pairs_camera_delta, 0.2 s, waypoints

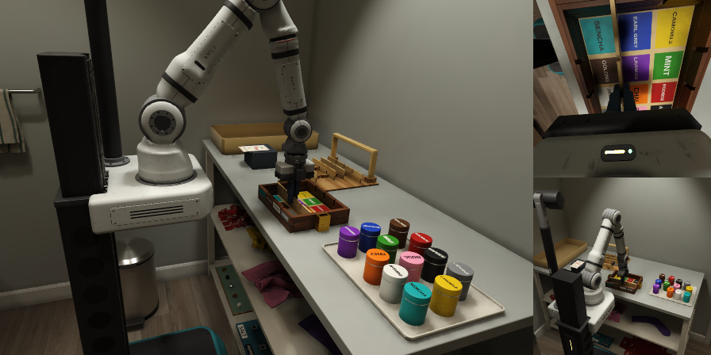R 81 67 1108, -4 93 36, 93 -10 36, 4. Base. Camera 497, 4 -93 -36

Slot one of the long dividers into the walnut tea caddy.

position x=-1 y=+5 z=+3 rotation rx=-0.6 ry=-0.2 rz=+0.5 grip=-4 | base forward=+0 left=+0 turn_left=+0.1
